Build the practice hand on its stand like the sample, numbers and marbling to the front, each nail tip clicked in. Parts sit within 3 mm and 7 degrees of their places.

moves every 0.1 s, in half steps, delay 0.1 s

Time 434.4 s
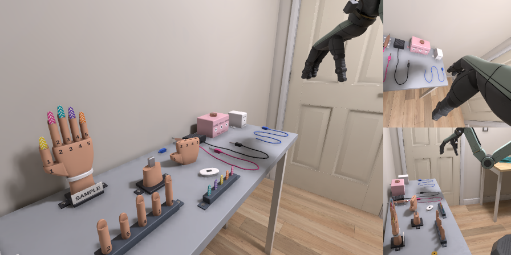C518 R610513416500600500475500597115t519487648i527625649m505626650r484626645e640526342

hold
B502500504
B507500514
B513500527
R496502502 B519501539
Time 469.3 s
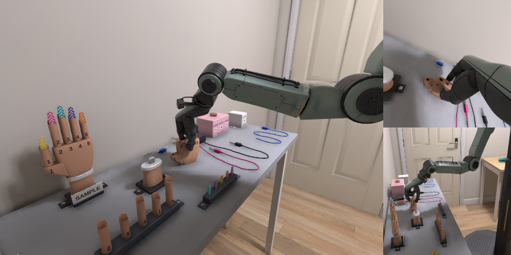C518 R495569406500600500449500586011t520534649i521577650m508552590r487548580e595521355

Rt501506498i501494498m500500499r500500499
Rt501512496i502487496m500500496r500500496
R500498500t502518494i503480493
R500482500m500500496r500500496
R500462500500498500500t502518495m500500496r500500497
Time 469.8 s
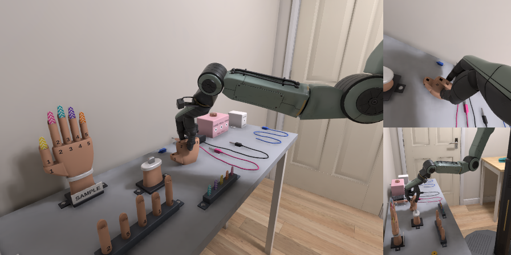C518 R495569406501600500449501586008t520536648i521575650m508552586r487548576e595521355

R493438492500492500500i503482494m500500496r500500497
R486422482500488500500m500500496r500500497
R467426460500484500500m500500496r500501497
R451442438500482500500
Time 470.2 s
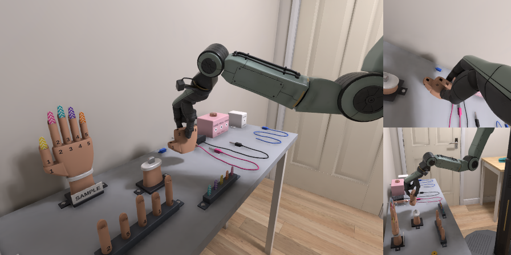C518 R492555403500600500443500582008t520536648i521574650m508553581r487549572e593520355

R441454426500482500500m500500496r500501497
R439458422498482499500
R440458423498484499500
R441460426500484500500m500501498r500501498
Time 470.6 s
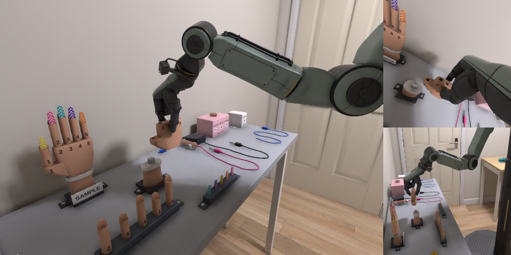C518 R480545386501600500433501574008t520536648i521574650m508553577r487550569e584515352

R448478433499484502500
R458496443499484502500
R475516466500488500500
R493524490
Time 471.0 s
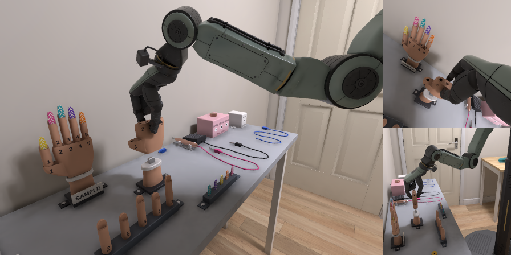C518 R469542372501600500424500565009t520536648i521574650m508554575r487551567e576510348

R500518503499498502500
R502506504
hold
hold
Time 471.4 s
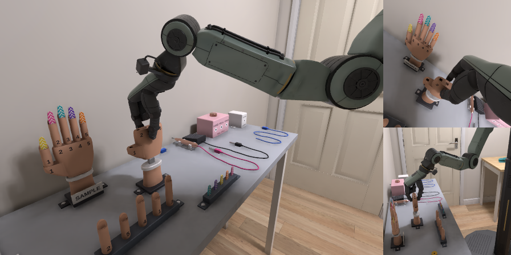C518 R469545372501600500423501564009t520536648i521575650m508554575r487551567e577511347

hold
R500502500
R501506498497502500500
R501510498
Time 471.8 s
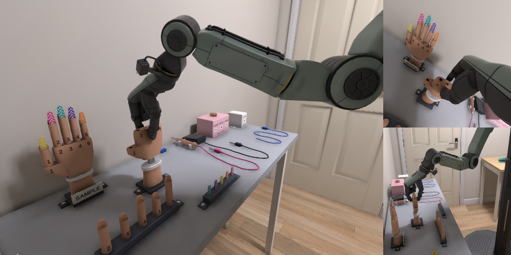C518 R469546372501600500423501564009t520536648i521575650m508554575r487551567e577511347

R500510500
R502510501
R502510501
R501510498
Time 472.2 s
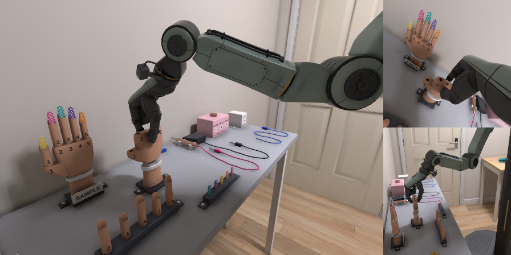C518 R469548372501600499424501565009t520536648i521575650m508554575r487551567e577511348

R501510498
R500510500
R500508500
hold
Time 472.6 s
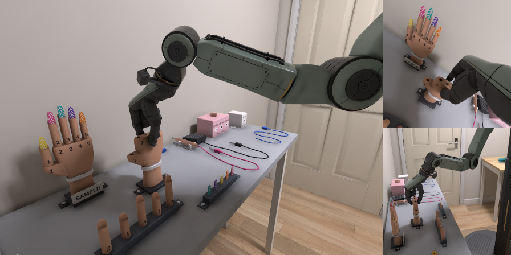C518 R468551372501600499424501565009t520536648i521575650m508554575r487551567e578512347

hold
Rt501514496i502486496r500501500
Rt501505499i501495499
Rt500499500i500501500r500499500
Rr500499500
Rt500499500
Ri500501500
Rt500497500i499503500
Rt500495500i499506500m500499504r500499503
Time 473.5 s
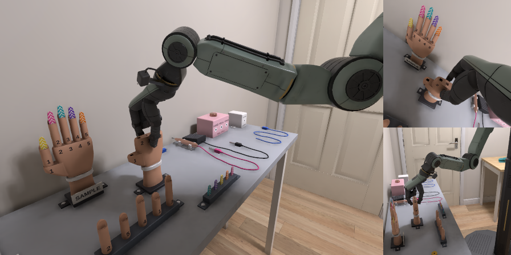C518 R469551372500600499424501565012t519534649i521577650m508554575r487550567e578512347

Rm500499507r500499506
Rt500498500m500501508r500499506
R502498501m500501505r500499507
R502484501m500501504r500499506
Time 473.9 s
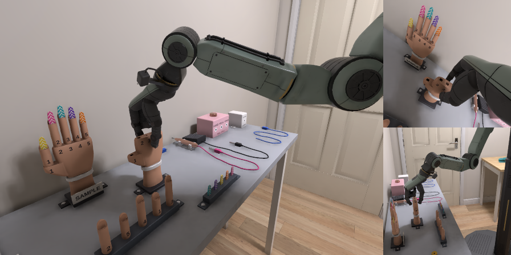C518 R469551372501600499424501565019t519529649i520583650m508553582r487549573e578512347

R500468500t500503500i500498500m500499506r500500505
R500456500i500497499
R501454496t501509498i501491498m500499501r500500499
R506454482503496500500t500501500i500499500m499500501r500500501
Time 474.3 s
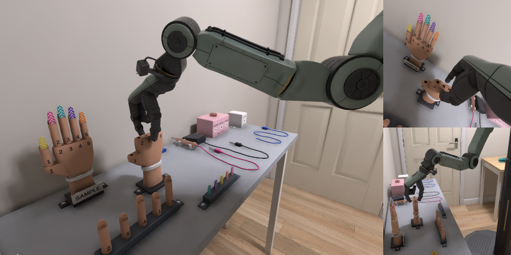C518 R469545372500600499424501565016t519532649i520582650m508553589r487549579e577511348

R512462461505490496500t500505499i500496500m500500499r500500499
R521486436506488495500t500496501i500503501m500500501r500500501
R527508415505488496500m500500501
R527522408505488496500
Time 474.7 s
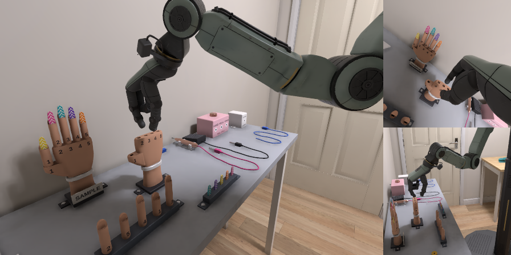C518 R471538364502600502420500560010t520536648i521578650m508552588r487549579e577511344

R524526408504488495500
R519536414505488494500
R512548427505488496500i499500500
R507564450505488496500
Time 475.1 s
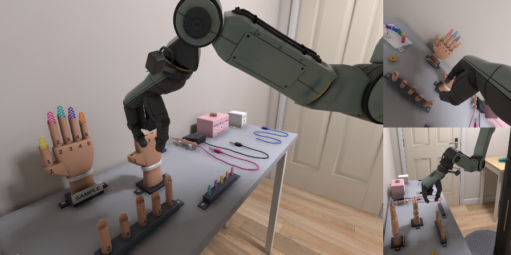C518 R477543344504600507415500553015t520532649i521580650m508552590r487549580e583515336

R504574475505488496500
R502578491504488498500
R501580498503490500500
R502568501
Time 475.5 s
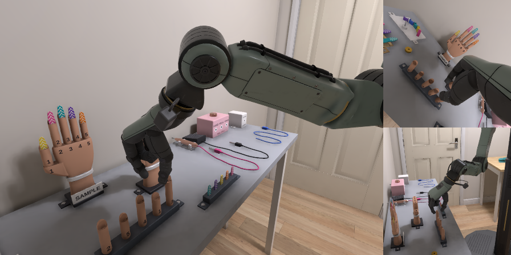C518 R478559337506599512410500545015t520532649i520580650m508552590r487549580e587518333

R500552503500498500500t500502500i500499500
R499538502t500505500i501496500
R500526500t500505500
R502514501t500505500i501495500
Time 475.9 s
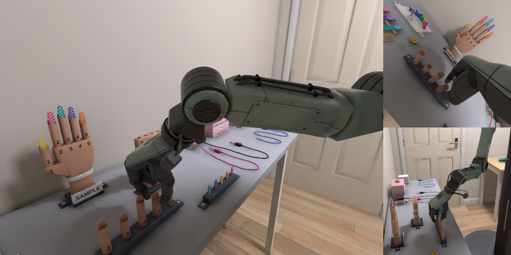C518 R478571337507599513409501542013t520534649i521579650m508552590r487549580e589518334

Rt500504500i500496500
Rt500504500i500496500
Rt499500500i499500500
Rt500507498i501494498m500500499r500500499
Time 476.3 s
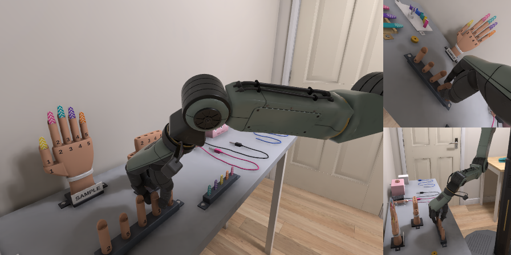C518 R478573337506599512409500542006t520538649i521574650m508552590r487549580e589519334

Rt501514496i502487496m500499496r500500496
R500498500t502519494i503482494
R500486500m500500496r500500496
R500474500t502519494i503482494m500500496r500500497
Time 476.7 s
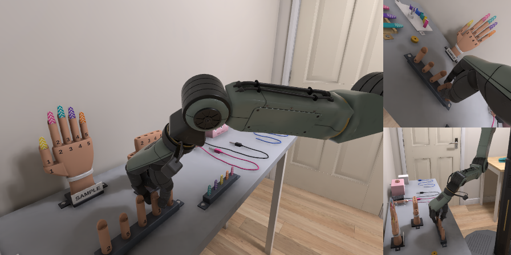C518 R478573337506599512409500542003t519540648i521572650m508552586r487549576e589519334

R500464500m500500496r500500497
R499458502m500500496r500501497
R491444508
R484432521502500501500t503518494m500500496r500501497
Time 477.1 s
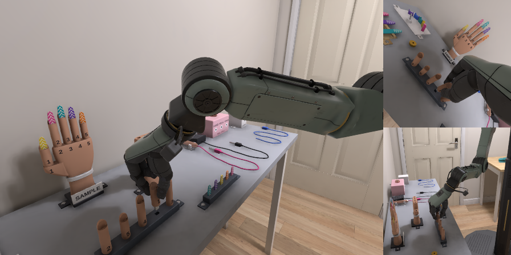C518 R478566337506599512409500542003t519540648i521572650m508552582r487549572e589518334

R475426534
R466428542503500502500m500501497r500501497
R461434548
R463444550503500502500
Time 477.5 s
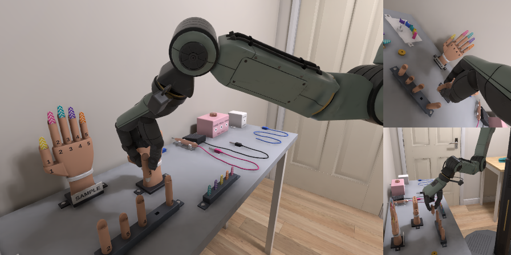C518 R473550344504599514409498542003t519540648i521572650m508552578r487550569e582515336

R463458550m500501499r500501499
R465476546
R468490546
R472500541
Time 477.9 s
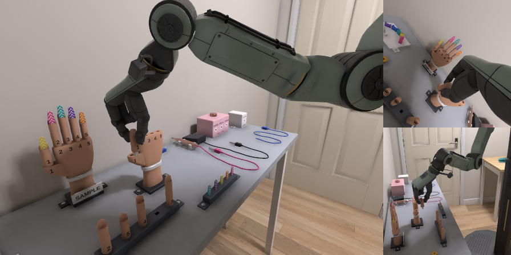C518 R464541355504599515409497542004t519540648i521572650m508554576r487551567e574509340

R482510527
R493516512
R498510503
R500504500
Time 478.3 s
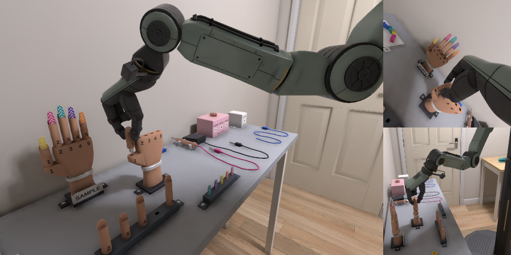C518 R460543361504599515409497542004t519540648i521572650m508554576r487552567e571506342

hold
hold
hold
R501504498
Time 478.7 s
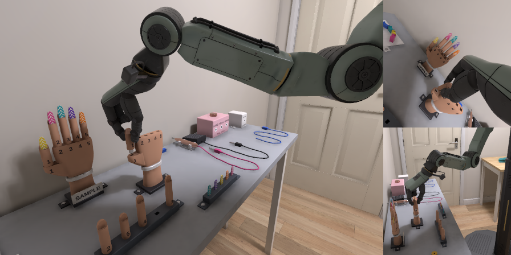C518 R460544361503599515409497542004t519540648i521572650m508554576r487552567e571506342

R501508498499502502500
R501510498
R500510500
R500510500
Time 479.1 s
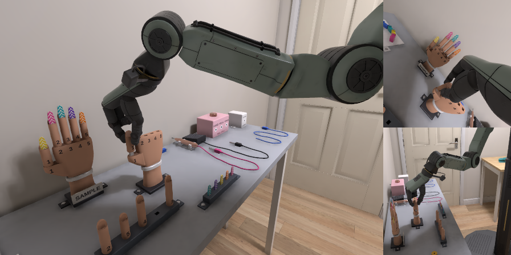C518 R460545361503599515410496543004t519540648i521572650m508554576r487552567e572507342

R500512500
R501512498
R501510498
hold
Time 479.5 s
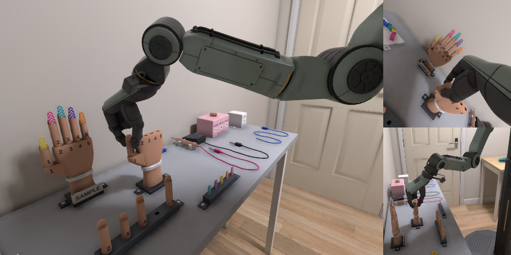C518 R460548361503599515410496543004t519540648i521572650m508554576r487552567e572507342

hold
R502500501t503516495i502484495
Rt501507498i501493498
Rt500499500i501500500
